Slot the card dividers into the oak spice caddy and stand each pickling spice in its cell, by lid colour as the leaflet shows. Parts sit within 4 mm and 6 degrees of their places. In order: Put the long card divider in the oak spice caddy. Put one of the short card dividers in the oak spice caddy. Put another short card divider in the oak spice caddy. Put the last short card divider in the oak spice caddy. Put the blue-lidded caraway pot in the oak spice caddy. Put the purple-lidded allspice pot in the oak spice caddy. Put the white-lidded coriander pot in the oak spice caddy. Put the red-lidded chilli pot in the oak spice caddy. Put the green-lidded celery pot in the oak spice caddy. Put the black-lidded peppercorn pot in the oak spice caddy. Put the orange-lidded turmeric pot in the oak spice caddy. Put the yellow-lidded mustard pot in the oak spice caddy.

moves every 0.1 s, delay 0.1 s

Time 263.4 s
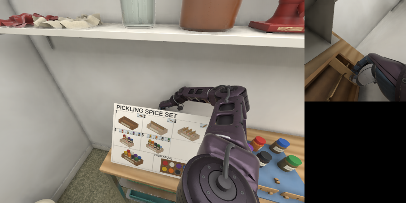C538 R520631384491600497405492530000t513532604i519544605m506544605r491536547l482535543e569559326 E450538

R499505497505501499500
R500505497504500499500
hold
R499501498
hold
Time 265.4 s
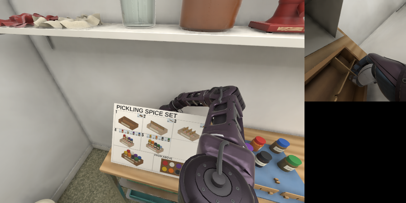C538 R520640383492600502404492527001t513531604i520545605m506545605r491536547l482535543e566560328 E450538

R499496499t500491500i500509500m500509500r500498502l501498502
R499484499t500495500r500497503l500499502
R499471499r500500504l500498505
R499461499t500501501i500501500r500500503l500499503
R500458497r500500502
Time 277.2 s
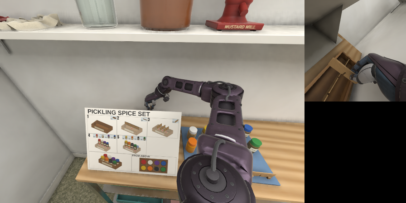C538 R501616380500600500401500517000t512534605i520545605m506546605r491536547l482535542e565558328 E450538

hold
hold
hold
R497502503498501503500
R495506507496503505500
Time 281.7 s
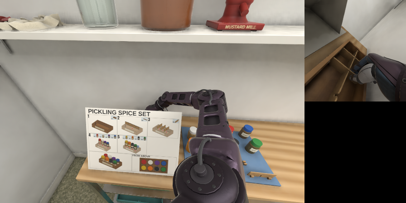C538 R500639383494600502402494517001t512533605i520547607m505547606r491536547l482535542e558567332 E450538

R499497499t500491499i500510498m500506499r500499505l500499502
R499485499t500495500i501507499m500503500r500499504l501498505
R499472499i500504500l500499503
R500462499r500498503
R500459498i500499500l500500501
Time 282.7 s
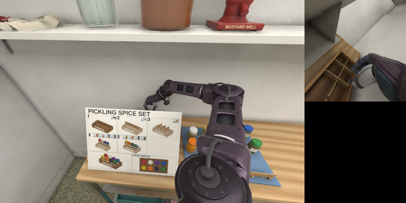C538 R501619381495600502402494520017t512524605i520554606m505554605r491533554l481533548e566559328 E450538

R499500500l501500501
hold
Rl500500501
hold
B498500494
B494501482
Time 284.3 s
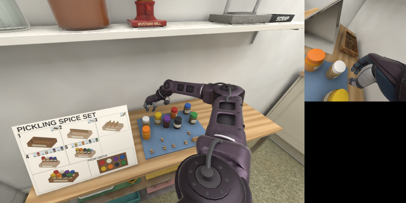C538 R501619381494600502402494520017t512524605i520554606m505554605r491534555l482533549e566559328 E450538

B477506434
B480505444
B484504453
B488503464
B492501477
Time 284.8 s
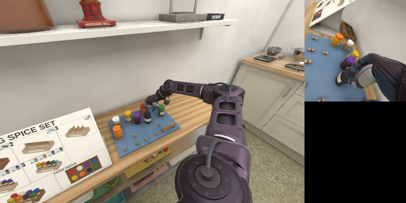C538 R500618381494600502402494520017t512524605i520554606m505554605r491534555l482533549e566559328 E450538

B496500489
hold
hold
hold
hold
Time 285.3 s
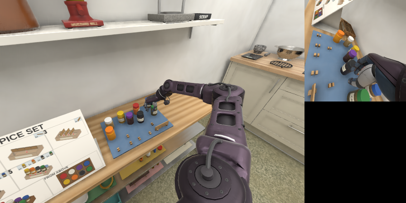C538 R501619381494600502402494520017t512524605i520554606m505554605r491534555l482533549e566559328 E450538

hold
R504499498500505500500
R508499496500510499500
R513499494499514499500
R516498493499517499500
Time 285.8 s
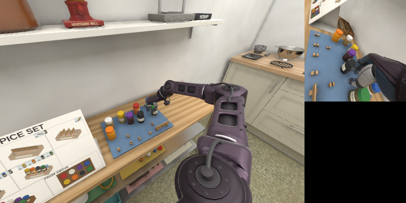C538 R502619380495600502404495526017t512524605i520554606m505554605r491534555l482533549e568558326 E450538

R517498494499518499500
R516498494499518499500
R515499494499517499500
R516499493500518499500
R516498493500518499500
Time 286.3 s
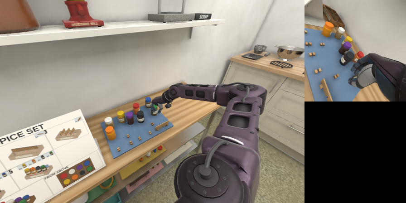C538 R511618378497600501416497554017t512524605i520554606m505554605r491534555l482533549e576554321 E450538

R516498494499518499500
R515498494499518499500
R515499494499518499500
R515502494499517499500
R513507495499515499500
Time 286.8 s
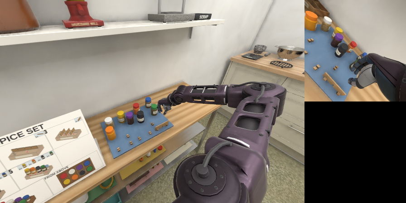C538 R519617375499600501437499578017t512524605i520554606m505554605r491534555l482533549e581550315 E450538

R508515496499510499500
R503520498
R500514499500501500500
R499505499
hold
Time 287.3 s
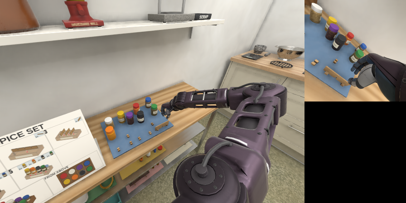C538 R524624373500600500449500586017t512524605i520554606m505554605r491534555l482533549e582550315 E450538

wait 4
R499500500
hold
R499500500
hold
hold
R499511499
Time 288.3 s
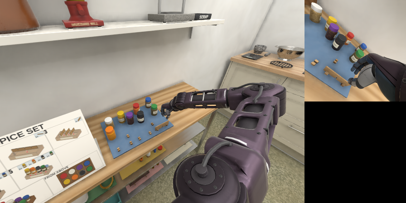C538 R523624374500600500449500586017t512524605i520554606m505554605r491534555l482533549e582550315 E450538

R499521499t500506500i500494500m500495500
R499528499
R499528499t500506500i500493500m500494500
R499524499t500506500i500493500m500494500
R499519499t500505500i500493500m500494500
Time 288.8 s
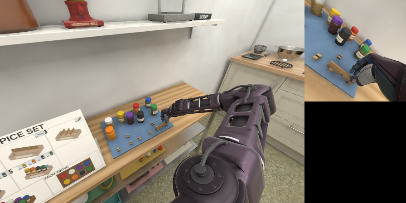C538 R523636373500600500449500586005t512530605i520547606m505548606r491534555l482533549e579553318 E450538

R500511499t500506500m500495500
Rt501505498m500498499
Rt502511495i498496498m500497497r500500498l501500499
Rt502514494i498494497m499496496l501500498
Rt502513495r500500497
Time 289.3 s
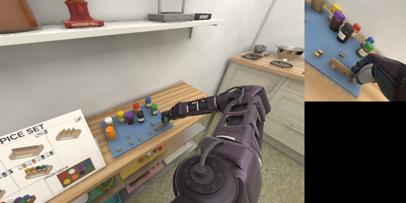C538 R523639373500600500450500586000t512533605i520544606m506545605r491534554l482533549e577555320 E450538

Rl500500498
R499498499r500500498l500500498
R499493500r500500498
R499485500
R500476499r500500498l500501498
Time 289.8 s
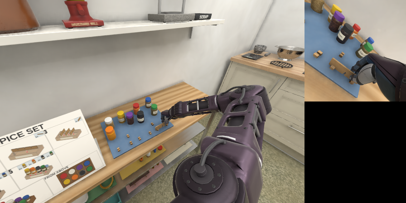C538 R523638373500600500450500586000t512533604i520544605m505545605r492534551l482533546e577555320 E450538

R499467499
R498460499e513492487
R496458500500498500500r500501498l500501498
R488465501500493500500
R480475501500488500500
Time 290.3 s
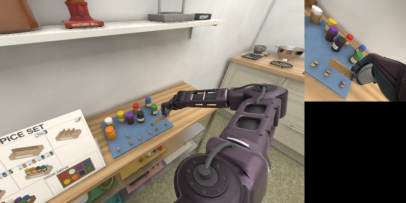C538 R522620374500600500448500585000t512533604i520544605m505545605r492534548l482535543e582551315 E450538

R478487502500487500500
R482495502500489500500
R489500500500494500500m500495498r500501499
R495500499500498500500
hold
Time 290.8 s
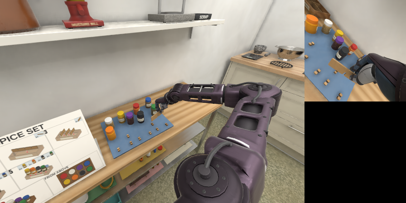C538 R515615374500600500434500575000t512533604i520544605m505545605r492535547l482535543e580551317 E450538

hold
hold
B502499504
B507498514
B514496530
B521493545
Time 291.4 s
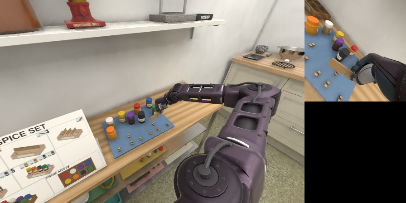C538 R514615375500600500434500575000t512533604i520544605m505545605r492535547l482535543e579552318 E450538

B527491557
B531491565
B534491570
B534490570
R499499499 B532490567
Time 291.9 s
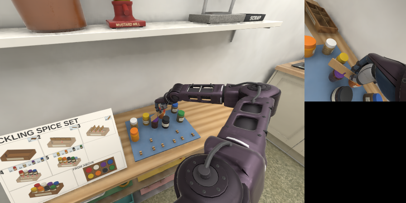C538 R514616374500600500434500575000t512533604i520544605m505545605r492535547l482535543e579551317 E450538

B529491562
B524493551
B518495537
B510497522
hold
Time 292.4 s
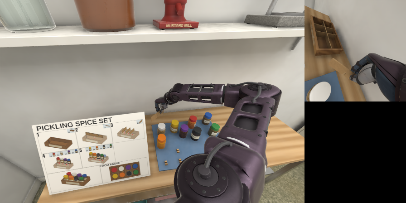C539 R515616374501600500434500575000t512533604i520544605m505545605r492535547l482535543e580551316 E450538

hold
hold
hold
hold
R489500500500495500500
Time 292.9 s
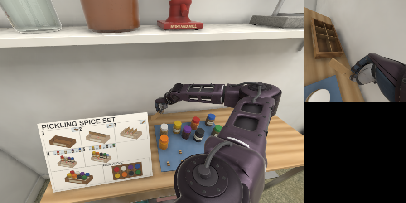C538 R514615374500600500434500575000t512533604i520544605m505545605r492535547l482535543e580551317 E450538

R478500500499489501500
R469501500498484501500
R465501501498482501500
R463501501499481501500
R462500501499480502500
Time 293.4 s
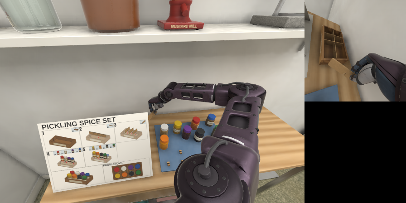C538 R504616375499600498421501561000t512533604i520544605m505545605r492535547l482535543e574555323 E450538

R463500500498480502500
R463501500498480502500
R463501501498481502500
R462501501499481501500
R463501500499480501500
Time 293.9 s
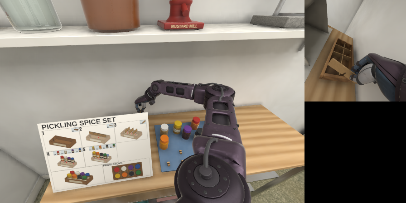C538 R485617376497600494405499530000t512533604i520544605m505545605r492535547l482535543e559561332 E450538

R464502500499481501500
R471511500499484501500
R478520500499488501500
R488526499
R495525499
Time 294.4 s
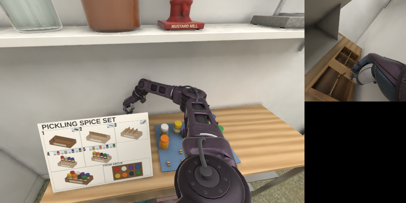C538 R469621376498600491400498500000t512533604i520544605m505545605r492535547l482535543e540569337 E450538

R500516499501500500500
R501506499
hold
hold
R500499499500500500500
R500500499
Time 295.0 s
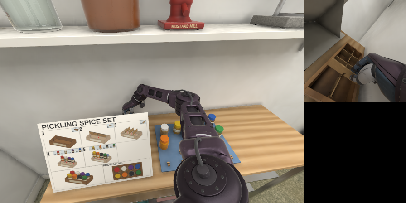C538 R468628376498600491400498499000t512533604i520544605m505545605r492535547l482535543e537572337 E450538

R500501498500500501500
R501503497501501502500
R501505498e503499500
R501506499
R500505500
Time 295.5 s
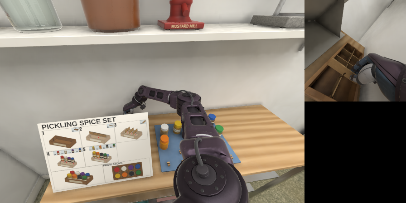C538 R468630376496600492400496499000t512533604i520544605m505545605r492535547l482535543e538572337 E450538

R499505501501500500500
R500505500504500500500
R500505497506500500500
R501506496505500500500
R500506497503500501500
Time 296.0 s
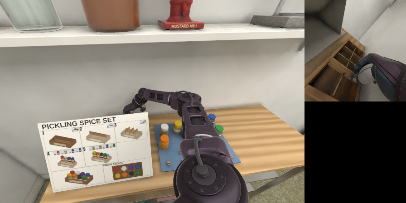C538 R468633376496600497400496499000t512533604i521544605m505545605r492535547l482535543e539573337 E450538

hold
hold
hold
R500500498
hold
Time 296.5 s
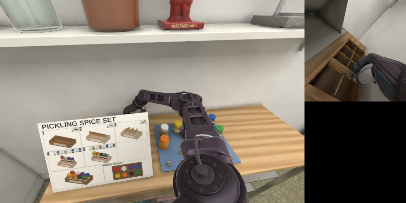C538 R468634376495600498400495499000t512533604i521544605m505545605r492535547l482535543e540573336 E450538

R500502499501500500500
R500506499502500500500
R500510498502501499500
R500514498
R500512499501500500500
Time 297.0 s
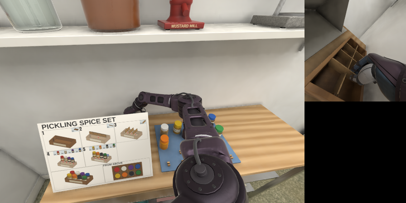C538 R468638376496600500400496500000t512533604i521544605m505545605r492535547l482535543e540574336 E450538

R500507499
hold
R500501499
hold
Rt502509496i498495498m500496498r500501500
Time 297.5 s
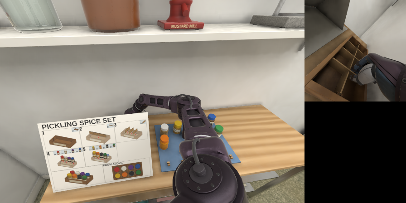C538 R468640376495600501400495500000t512534604i520544605m505545605r492535547l482535543e539576336 E450538

R500500499t501503499i499498499m500499499
Rt500499500i500501500m500501500r500499500
Rt500497500i501503500m500503500r500499500
Rt500495500i500505500m500505500
Rt501492500i500510500m500508500r500499503l500499503
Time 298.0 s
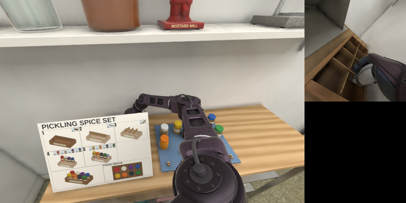C538 R468640376496600501400496500003t512531604i521546605m505547605r492535547l482535543e539576336 E450538

R499496499t501494500i500508500m500506500
R499485499r500499506l501498505
R500472499t500495500i500505500m500505500l500500503
R500463499t500484500i499516500m500516500r500500502l500500502
R501459499t500483500i499516500m500517500r500500502l500500501
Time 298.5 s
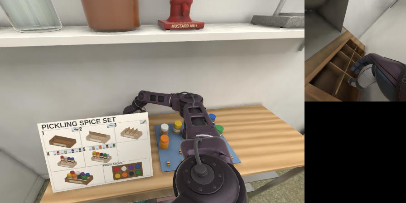C538 R468633376496600501400496500022t513522604i520557605m505557605r492534553l482534548e541573336 E450538

R505458499500501500500m500512500r500500502l501499502
R513461499500503500500
R530474499500507500500l500500501
R546488499500510499500l500500501
R554496499499511499500
